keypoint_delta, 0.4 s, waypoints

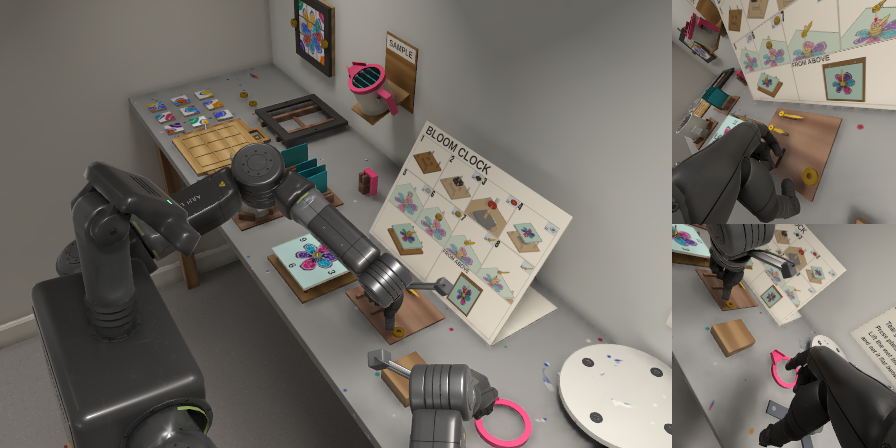R 174 846 573, 0 100 0, 56 0 83, 61, tips 15 -5 125, 15 99 125, 6 43 74, -10 41 65, -21 39 59. L 106 934 870, 1 100 0, -9 0 -100, 20, tips 17 -23 106, 17 -71 107, 6 -44 74, -10 -40 66, -21 -39 60. Base. Camera 979, 0 63 78, 100 0 0

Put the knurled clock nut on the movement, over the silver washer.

R499500501498500495503500503t500499500i500500499m500500500r500500499l500500500 L518516479501501496493501505t500500500i500500500m500500499l500500500 B500500500
